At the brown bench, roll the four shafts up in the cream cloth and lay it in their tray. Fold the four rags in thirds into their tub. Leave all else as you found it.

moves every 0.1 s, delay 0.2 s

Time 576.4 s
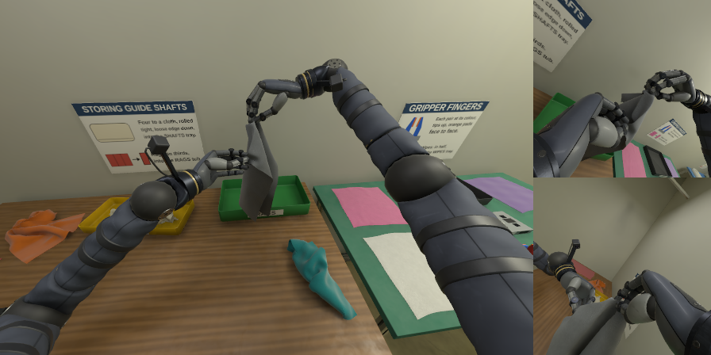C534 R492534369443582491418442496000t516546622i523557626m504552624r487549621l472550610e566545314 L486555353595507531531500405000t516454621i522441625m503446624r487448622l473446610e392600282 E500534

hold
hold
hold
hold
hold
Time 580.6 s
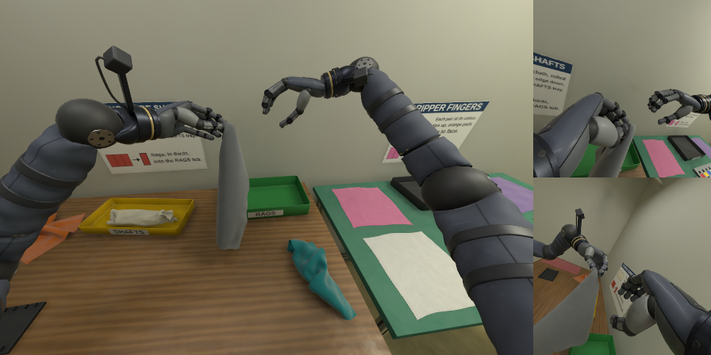C534 R508532370440580497422442524044t515518624i521576625m504576625r488577621l472578609e586550310 L472532355586545525518520404000t516454621i522441625m503446624r487448622l473446610e382569288 E500534

R517514497489509502500 L499485497503501505500
R515516495489509502500 L500485497503501505500
R515517494489510502500 L500485497504500505500
R515517495488510502500 L500486497504500505500
R515517495488509502500 L500486497503501504500
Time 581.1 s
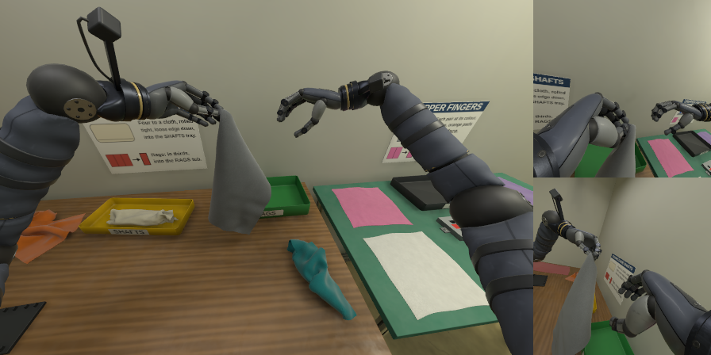C534 R517539368436577493430447548046t515516624i521577625m504577625r488578621l472579609e598557304 L471524353581552527514527405000t516454621i522441625m503446624r487448622l473446610e383563290 E500534

R515517495489509502500e523507483 L499486497503501505500
R513518494489510502500 L499487498503500505500
R511517493489509503500 L500489498503500505500
R507518493489509505500 L500492498
R503520493488509507500 L500495499
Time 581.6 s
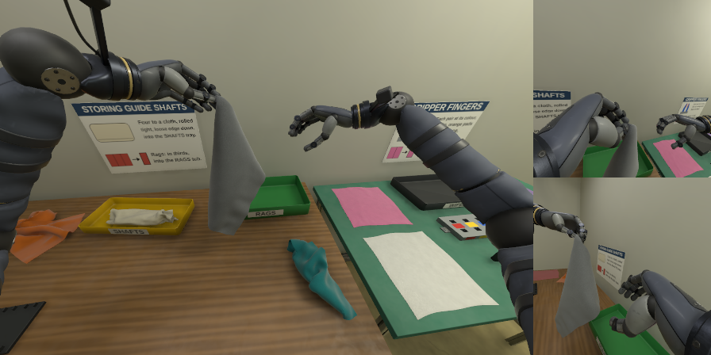C534 R524548365431572488443456569046t515516624i521577625m504577625r488578621l472579609e609561295 L470517352576558529511534406000t516454621i522441625m503446624r487448622l473446610e385557292 E500534

R500521492488508508500 L499498500
R498521492489508508500
R497521491489508508500
R497521491489508508500
R497521491488509508500
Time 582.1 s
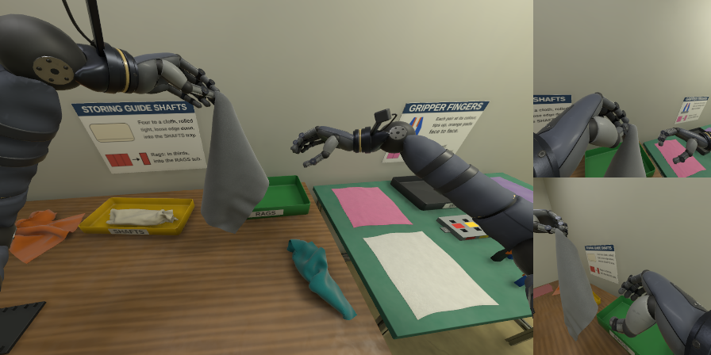C534 R523559361420558486461466586046t515516624i521577625m504577625r488578621l472579609e617567287 L470516352576558530510534407000t516454621i522441625m503446624r487448622l473446610e385556292 E500534

R498521491488509508500e512501485
R497521491489508508500
R497519492490508507500
R498512494493505505500
hold
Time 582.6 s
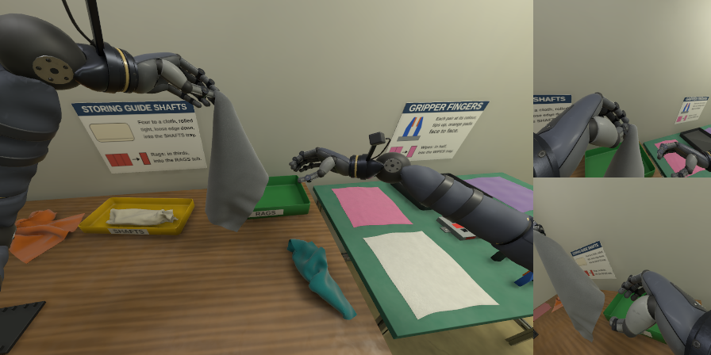C534 R521569357411543489479481596046t515516624i521577625m504577625r488578621l472579609e622569280 L470516352576558530510534407000t516454621i522441625m503446624r487448622l473446610e385556292 E500534

hold
hold
hold
R500500500
hold
